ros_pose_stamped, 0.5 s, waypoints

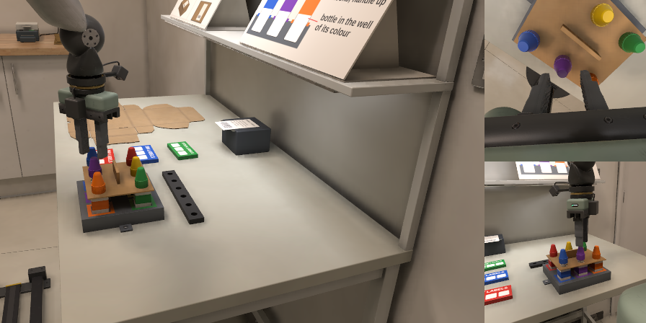R 334 152 138, 0 0 -100, 68 -74 0, 37. Base. Camera 292 -695 465, 37 84 -39, 92 -38 5
pose: {position: {x: 0.3344, y: 0.1524, z: 0.1383}, orientation: {x: 0.932, y: 0.363, z: -0.002, w: 0.000}}
gripper: {position: 0.0368}
base: {forward: 0.0000, left: 0.0000, turn_left: 0.000}

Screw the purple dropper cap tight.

pose: {position: {x: 0.3350, y: 0.1564, z: 0.1182}, orientation: {x: 0.585, y: 0.811, z: -0.002, w: 0.001}}
